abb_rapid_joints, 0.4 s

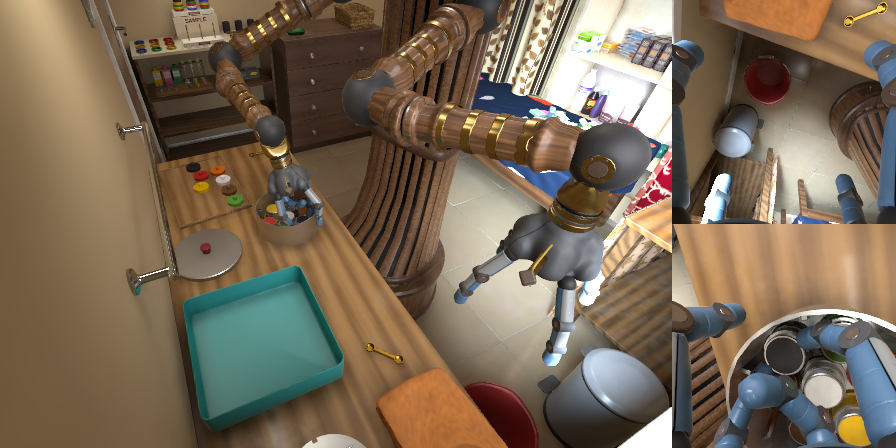R joints 34 64 -105 107 68 -67 154, 540 50 61, -7 32 -95, 19 -93 -32, 19, tips 0 -64 179, 30 1 179, 0 -26 113, -30 0 180. L joints -2 77 81 95 -78 -100 44, 557 675 282, 0 0 -100, 70 -71 0, 195, tips 0 110 179, 110 0 179, 0 -110 179, -110 0 179. Torso joints 383. Base. Camera 1065 709 798, -53 -52 -67, -71 71 1
T_ROB_R: MoveAbsJ [34.3,63.8,-105.4,106.7,68.4,-66.9,153.9], vmax, fine, tool0;
T_ROB_R: g_MoveTo 19.0;
T_ROB_R: Set_thumb [0.0,-64.4,179.2];
T_ROB_R: Set_index [30.1,1.1,178.8];
T_ROB_R: Set_middle [0.0,-25.8,113.1];
T_ROB_R: Set_ring [-29.7,0.1,179.8];
T_ROB_L: MoveAbsJ [-2.2,76.8,80.8,95.3,-77.5,-100.0,43.7], vmax, fine, tool0;
T_ROB_L: g_MoveTo 195.4;
T_ROB_L: Set_thumb [0.0,109.7,178.9];
T_ROB_L: Set_index [109.8,0.0,178.8];
T_ROB_L: Set_middle [0.0,-109.8,178.8];
T_ROB_L: Set_ring [-109.8,0.0,178.8];
Set_torso [382.7];
Set_base [0.0,0.0,0.0];

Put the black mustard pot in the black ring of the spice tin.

T_ROB_R: MoveAbsJ [34.3,63.0,-106.2,105.9,67.5,-66.1,153.6], vmax, fine, tool0;
T_ROB_R: g_MoveTo 19.1;
T_ROB_R: Set_thumb [0.0,-64.5,179.2];
T_ROB_R: Set_index [23.4,1.0,175.9];
T_ROB_R: Set_middle [0.0,-25.7,113.1];
T_ROB_R: Set_ring [-23.6,0.0,177.8];
T_ROB_L: MoveAbsJ [-2.2,76.9,80.8,95.3,-77.6,-100.1,43.7], vmax, fine, tool0;
